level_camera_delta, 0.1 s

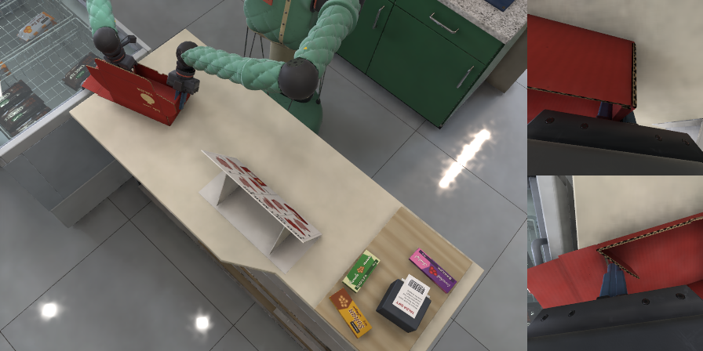R -442 1459 1105, 20 98 2, 88 -17 -45, 0. L -247 1467 983, -22 85 -49, 91 -1 -42, 9. Base. Camera 1499, 5 90 43, 100 -5 0

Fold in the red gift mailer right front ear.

R532503502507496511500 L500500500500501500491 B500500500
